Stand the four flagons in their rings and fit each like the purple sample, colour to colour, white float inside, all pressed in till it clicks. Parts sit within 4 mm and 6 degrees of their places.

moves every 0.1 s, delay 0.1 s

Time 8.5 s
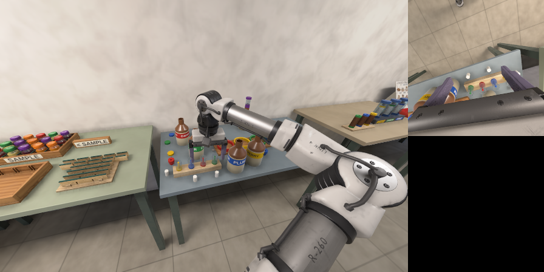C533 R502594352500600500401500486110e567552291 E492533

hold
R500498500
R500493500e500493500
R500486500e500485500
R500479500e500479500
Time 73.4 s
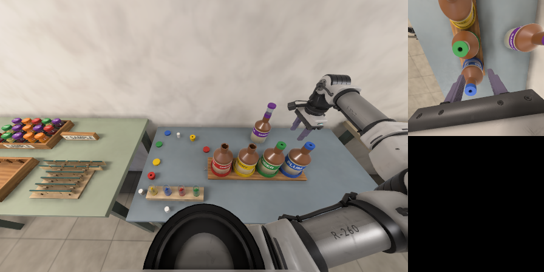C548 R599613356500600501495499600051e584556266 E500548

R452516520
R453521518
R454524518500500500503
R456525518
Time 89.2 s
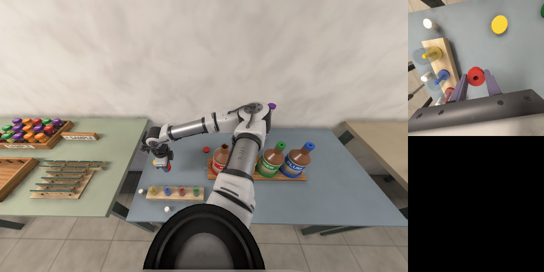C548 R453655337499600500494500600036e539568327 E500548

R537461506
R535460506
R533459505
R533459505
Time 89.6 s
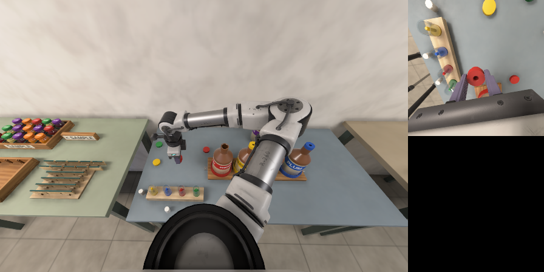C548 R469639339500600500494500600036e554557316 E500548

R534459506
R536461506
R540467506
R545474507
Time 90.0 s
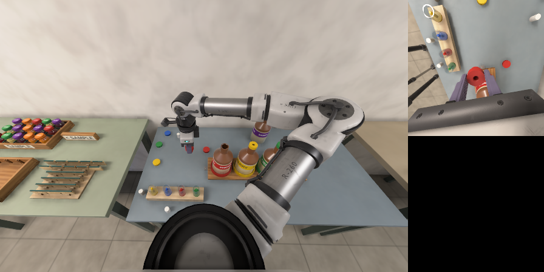C548 R484621342500600500494500600036e565549302 E500548

R549484508
R551494508
R552503508
R550508507
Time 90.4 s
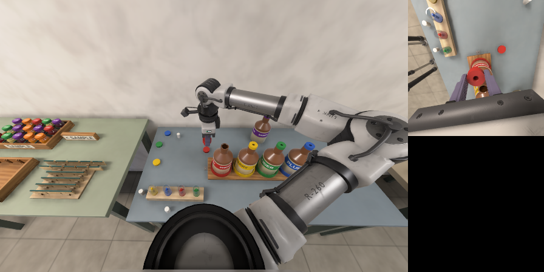C548 R504614345500600500494500600036e574548287 E500548

R540511505
R528510504
R514507502
hold
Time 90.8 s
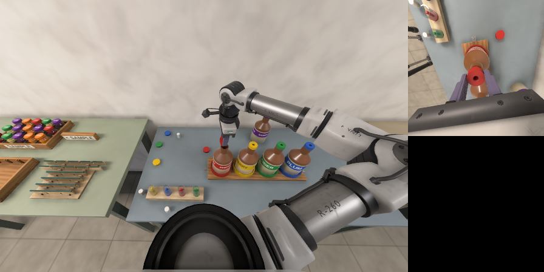C548 R521617347500600500494500600036e580553278 E500548

hold
hold
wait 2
R500499501
hold
